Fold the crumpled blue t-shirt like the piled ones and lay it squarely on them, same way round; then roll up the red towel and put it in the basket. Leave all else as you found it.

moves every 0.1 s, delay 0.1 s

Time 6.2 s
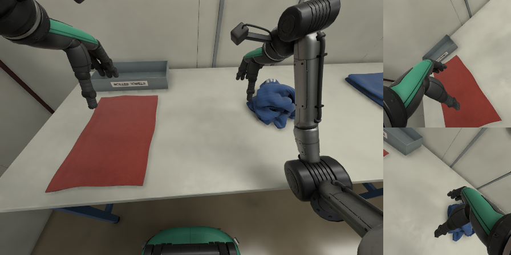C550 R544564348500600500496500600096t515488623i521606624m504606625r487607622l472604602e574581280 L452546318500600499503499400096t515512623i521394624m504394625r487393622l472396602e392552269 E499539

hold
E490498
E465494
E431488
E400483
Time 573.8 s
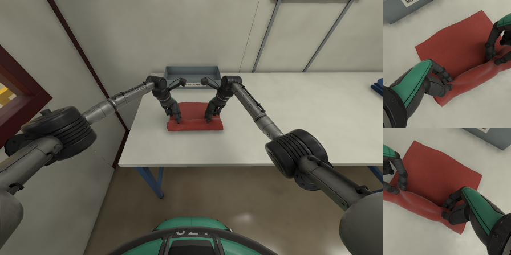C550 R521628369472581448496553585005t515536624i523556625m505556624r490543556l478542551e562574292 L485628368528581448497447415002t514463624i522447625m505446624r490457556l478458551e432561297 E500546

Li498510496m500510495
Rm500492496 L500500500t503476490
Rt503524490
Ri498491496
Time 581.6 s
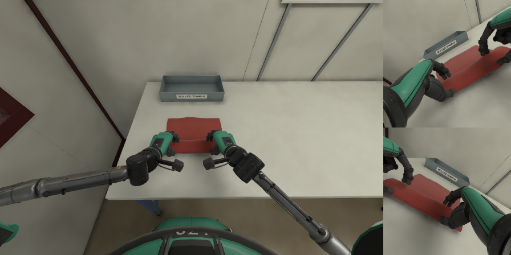C550 R521622327475592531491465593033t515523625i524571626m506571625r490540566l479539560e595597227 L484623325525592532492534406032t515477624i524429625m506429625r490460566l479461559e390571259 E500546

hold
L500500500
hold
hold
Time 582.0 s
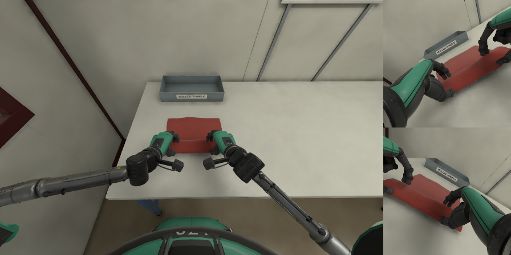C550 R521622327475592531491465593033t515523625i524571626m506571625r490540566l479539560e595597228 L484622325525592532492534406032t515477624i524429625m506429625r490460566l479461559e390571259 E500546

hold
R500501500t500499500i500501500 L500501500t500501500i500499500m500499500
R500503500 L500503500
R500505499 L501505499
R501506499 L501506498
R501507499501500500500 L500507498501500500500
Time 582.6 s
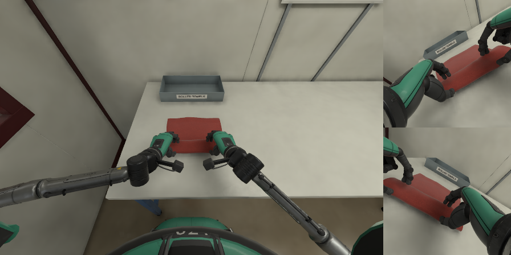C550 R521624327475592531491465593034t515522625i524572626m506571625r490540566l479539560e594597227 L484624325525592532492534406034t515478624i524429625m506428625r490460566l479461559e391571259 E500546

R501508499 L500508499
R500509499 L501509499
R500508500 L500508500500501499500
R500507501 L500507501
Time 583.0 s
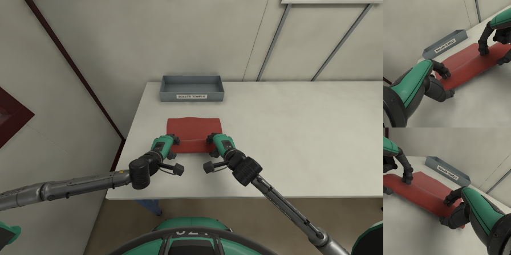C550 R521627327475591532491465593034t515522625i524572626m506571625r490540566l479539560e594597226 L484627325525591532492535407034t515478624i524429625m506428625r490460566l479461559e391573259 E500546

R500506501 L500506501500500500500
R500505501 L500505501
R500504500m500501500 L500504500
R500502500
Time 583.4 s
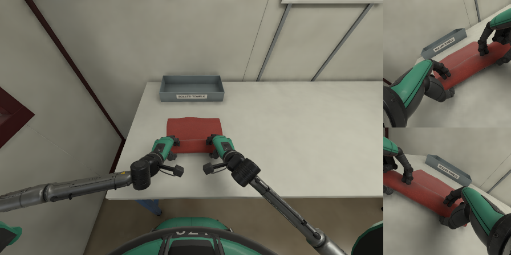C550 R521630327475591532491465593034t515522625i524572626m506571625r490540566l479539560e593597225 L484630325525591532492535407034t515478624i524429625m506428625r490460566l479461559e392574258 E500546

hold
hold
R500500502500501501500t500506500i500494500m500495500 L500500502t500496500i500505500m500505500
R500500504 L500500504
R500500504i500494500m500495500 L500499505t500496500i500505500
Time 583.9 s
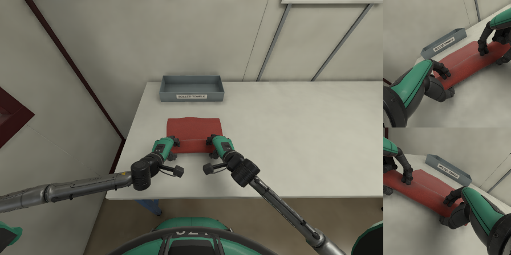C550 R521630327474591533492464593032t515523625i524571626m506570625r490540566l479539560e593598225 L484630325525591532492535407033t515477624i524429625m506429625r490460566l479461559e392574258 E500546

R500500503t500505500i500495500m500495500 L500499504t500497500i500505500m500504500
R500499503t500503499i500497499m500499500 L500499503t500497500i500504500m500504500
R500499503t501512497i499493498m500495499r500500498l500501498 L500499503t500497500
R500500502t501520494i498489497m499491497r500500497l500500497 Lt500501500m500499500
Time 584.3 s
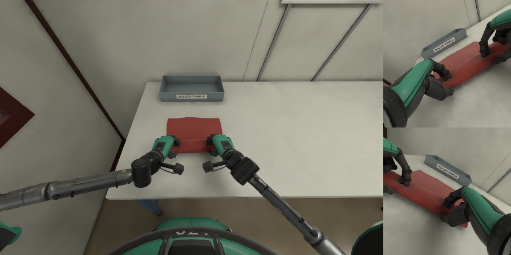C550 R521630329474591533492464593020t515529625i524564626m506565625r490540566l479539560e592598226 L484630327525591532492535407022t515473624i524436626m506435625r490460566l479461559e392574259 E500546

R501500502t502520493i498489497m499490496 L500500502t501492498i499505499m500503499r500500498l500499499
Rt501514495i499492498m500493497r500500497l501500497 Lt501484495i499509497m500507497r500500497l501500498
Rt500508498i500495499m500496499r500500497 Lt502478493i498511496m500510496r500500497l501500497
Rt500504499i500497499m500498500l501501498 Lt501485495m500508497r500500497l501500497
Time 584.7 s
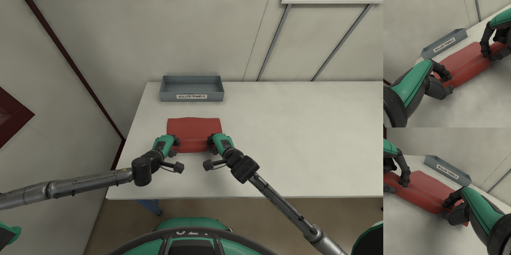C550 R521629329474591533492464593005t516539622i523558624m506560623r490540563l479539556e593598227 L484630328525591532492535407011t516465622i523441624m506438624r490460565l479461558e392574259 E500546

R500501500t499502500i500498500r500500497l500500498 Lt500492498i499505499m500505499r500500497
Rt499501500m500498500l500500498 Lt500495499i500504500m499503500r500500497l500500498
Rt499500500i500499500m500499500r499501498l500501498 Lt500498500i500503500m499502500r500500497l500500498
Rt499500500r499502500l500501500 Lt500499500m500502500l500499498
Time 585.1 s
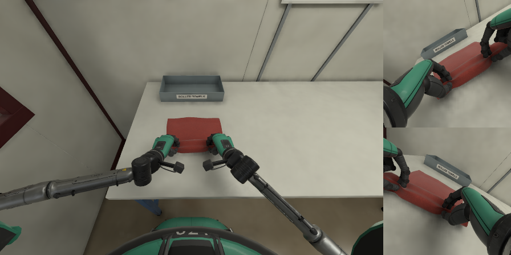C550 R521630329474591533492464593008t516537623i523558625m506561624r491540559l479540554e592598227 L484630328525591532492535407003t516460622i523443624m506442623r490460561l479461555e392574259 E500546

Rt499502500i500499500m500499500r499501502l500500502 Lr500499498l500499498
R500501501t500508498i499496499m500496499 Lt500492498i499505499m500505499
Rt501515495i499493498m500493498r500501500l501500500 L500501501t501489496i499507498m499507498r500499498l500499499
R500502502t501516494i499492497m499492497r500501498l500501498 L500502502t501488496i499508498l500499499
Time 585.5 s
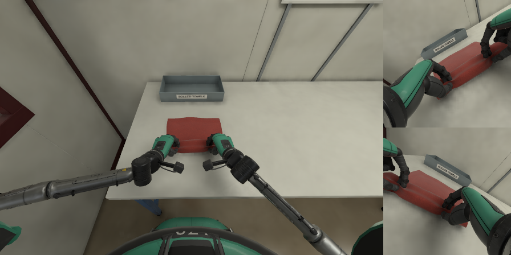C550 R521630329474591533492464593008t516536624i523558625m506560625r490541560l479540555e592598227 L484630328525591532492535407003t516461622i523444625m506442624r490459558l479460553e392574259 E500546

Ri499492497r500501497 Li499508497m500507497r499499498l500499499
Rl500501498 Lt501487495l500499499
R500502502r500501498 L500502502i499508497m500507497r500499499
Rr500501498l500501499 Lr500498499
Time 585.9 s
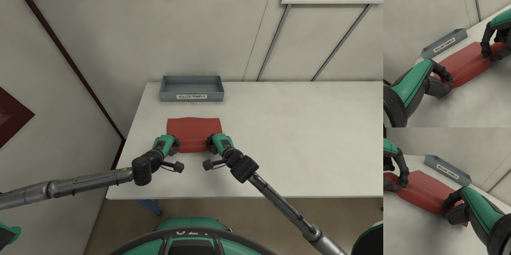C550 R521630330474591533492464593005t516538623i523557625m506559624r490542558l478541552e592598228 L484630328525591532492535407001t517461623i523445625m507443624r490458556l478458551e393574260 E500546

Rl500500499
Rm500493497
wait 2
R501500502497500500500 L500499501498500500500
R500497503495500500500 L500497502495500500500
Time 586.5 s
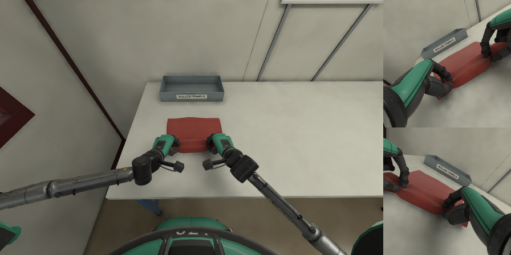C550 R521630330474591533492464593005t516538623i523557625m506559624r490543556l478542551e592598228 L484630328525591532492535407001t517461623i524445625m507444624r490457556l478458551e393574260 E500546

R500495505492500499500 L500495504493500500500
R500492506490500499500 L500492505491500500500
R500490506489499500500 L500490506489500499500
R500490507488499500500 L500490506487500499500i498508497e500486515
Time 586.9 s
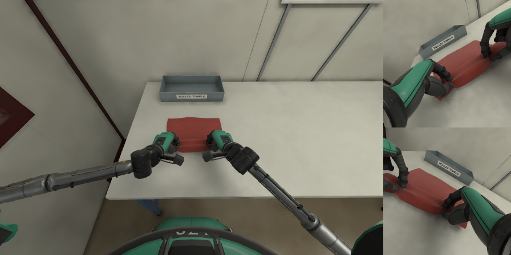C550 R521628331475594523492474596004t516538623i523557625m506559624r490543556l478542551e593598234 L484628329525594524492526404001t517461623i524445625m507444624r490457556l478458551e392572262 E500546

R500491509487500500500 L500492508487500500500t500486495
R500493511487501500500i499493498 L500493511487499500500m499506498
R500494512487501500500 L500494512487499500500
R500494512487501500500t501515494 L500494512487499500500i498508497
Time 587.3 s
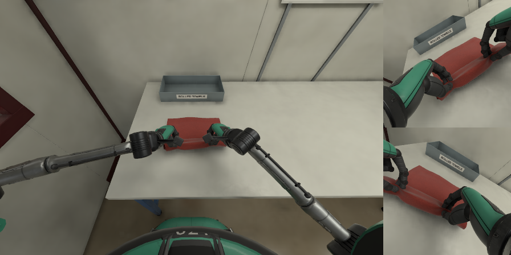C550 R521625334475597505492493599004t516538623i523556624m506558624r490543556l478542551e591597245 L484625332526596506493508401001t516461623i523445625m506445624r490457556l478458551e393567268 E500546

R500496512487501500500m500493497 L500496513487499500500
R501498512487501501500i498493497 L500498513487499500500m500506497
R501499513487501501500t501516494 L500499513487499500500i499508497
R500500513487502500500 L500499513487499500500
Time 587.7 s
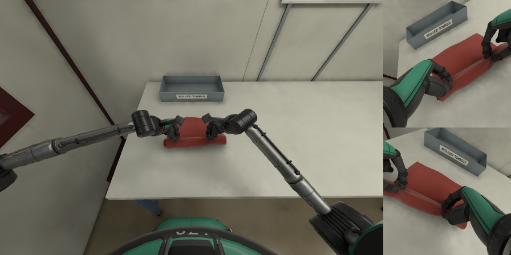C550 R521623339475596487493512599004t516538623i523555625m506558624r490543556l478542551e587596256 L484623336526596487494488401001t516462623i523446625m506446624r490457556l478458551e397564274 E500546

R500501512487502500500 L499501513487499500500t501485494
R500502511487501500500 L499502512488499500500
R500503511487501500500 L500503511488499500500
R500503511487501500500 L500504511487499500500
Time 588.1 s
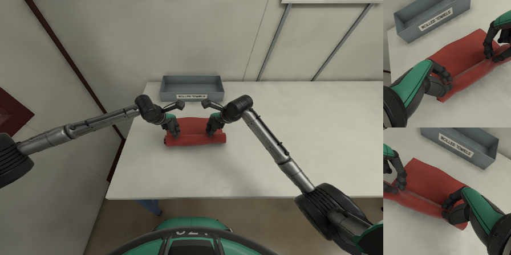C550 R521624343474591469495531595004t516538623i523555624m506558624r490543556l478542551e581594266 L484624341527591469496469405001t516462623i524446625m506446624r490457556l478458551e402564280 E500546

R500504511488501500500 L500505512487499499500
R500506511488501500500 L500506512488499500500t501484494
R500508511489501500500 L500508511489499500500
R500509510490501500500 L500509510490499500500
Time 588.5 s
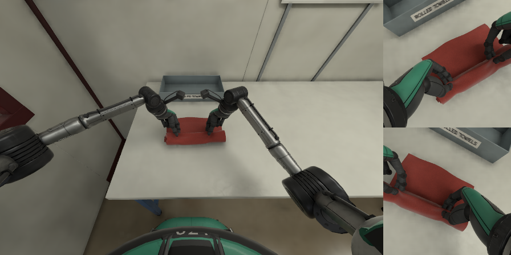C550 R521626347473584452496549587004t516538624i523555624m506558624r490543556l478542551e574590275 L484626345528584453497452413001t516462623i524447624m506446623r490457556l478458551e410564286 E500546

R501508507493500500500 L500508508493500501500
R500505505495500500500 L500506505495500501500
R500503503 L500503502
hold
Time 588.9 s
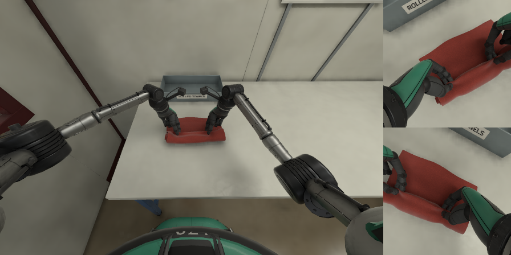C550 R521629350473577442497559581004t516537624i523555624m506557623r490543556l478542551e570586281 L484629349528577443497441419001t516462623i524447624m506446623r490457556l478458551e417565290 E500546

hold
hold
hold
R500500500t501516494i499494498m499494498 L500500500
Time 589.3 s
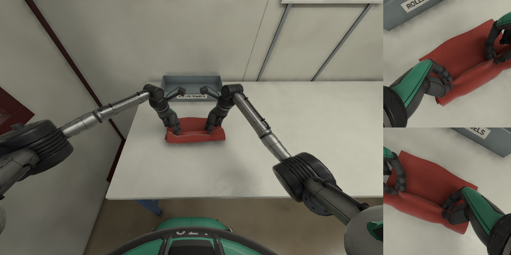C550 R521629351473577442497559581004t516537624i523555624m506557623r490543556l478542551e569585282 L484629349528577443498441419001t516462623i524447624m506446623r490457556l478458551e417565290 E500546

R500499501t501508497i500499500m500499500r500499502l500499501 L500499501t500492496i499501499m500500499r500501502l500501501
R500498501t500494500i501510501m500508501r500499504l500499503 L500498501t499506500i500490501m500489501r500501504l501501502
R500498501t499485501i501516501m500514502r500498508l501497506 L500497501t499516501i500482501m500482502r500503507l501502507
R500497501501500500500t499483501i500516500m500514501l501498507 L500497501501500500500t499518502i500482501m500483502r500502508e498496501
R500495500503500500500t499487501i500509500 L500496501503500500500t500512501i500490500m500491501r500501505
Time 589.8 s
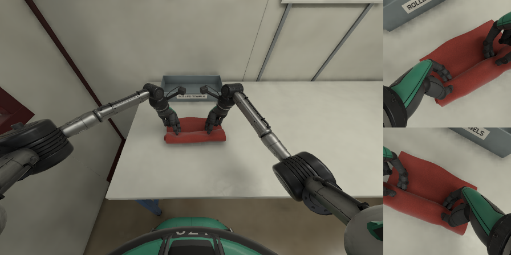C550 R521628351473577442497559581024t515528624i524567625m506568625r490541562l478539556e569585282 L484628349528577443498441419023t515472624i524434625m506432625r490459562l479460556e417565290 E500546

R500494500505500500500t500495500i500503500m500503500r500500502 L500494500505501500500r500500502l500501502
R500492500506499500500r500500502 L500492500506501499500t500501500r500500501
R500491500507499500500t500501500 L500490501507500499500r500500501l500500501
R500490501508499501500 L500490501508500500500
